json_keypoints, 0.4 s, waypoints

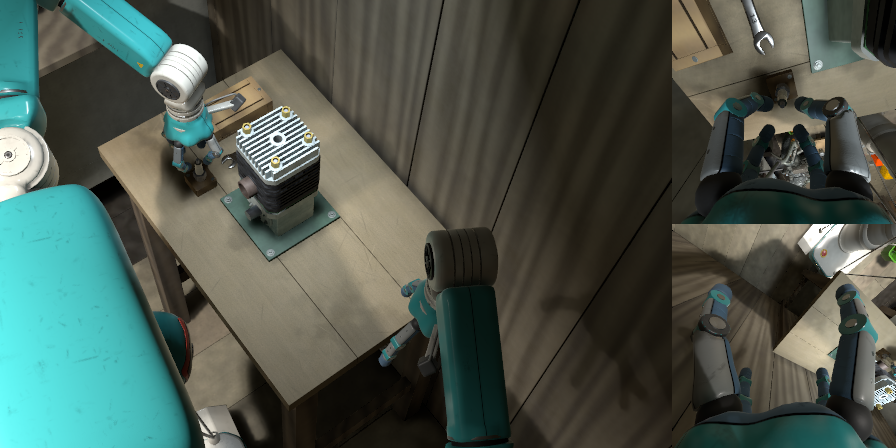R 453 -160 318, 0 0 -100, -1 100 0, 126, tips 0 -73 123, 72 0 123, 0 72 123, -72 0 123. L 318 389 100, 0 -1 -100, 64 -77 1, 35, tips 0 25 123, 25 0 123, 0 -24 123, -24 0 123. Base. Camera 94 -497 1399, 26 43 -86, 89 -45 4
{"right": {"points": [453.5, -159.8, 438.3, 453.7, -232.8, 318.3, 452.9, -86.7, 318.3], "thumb": [0.0, -72.6, 123.2], "index": [72.4, 0.0, 123.3], "middle": [0.0, 72.4, 123.3], "ring": [-72.4, 0.0, 123.3]}, "left": {"points": [317.4, 389.7, 219.8, 335.4, 367.2, 100.0, 300.0, 409.9, 99.5], "thumb": [0.0, 24.6, 123.0], "index": [24.5, 0.0, 122.9], "middle": [0.0, -24.3, 122.9], "ring": [-24.4, 0.0, 123.2]}, "base": [0.0, 0.0, 0.000]}

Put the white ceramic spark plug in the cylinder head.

{"right": {"points": [453.7, -160.0, 438.1, 453.8, -233.0, 318.1, 453.0, -86.9, 318.1], "middle": [0.0, 72.3, 123.3]}, "left": {"points": [320.2, 389.6, 198.3, 342.3, 372.7, 78.4, 298.8, 407.0, 78.3], "thumb": [0.0, 24.2, 123.2], "index": [23.8, 0.0, 123.0], "middle": [0.0, -23.6, 122.6], "ring": [-24.7, 0.0, 123.3]}}
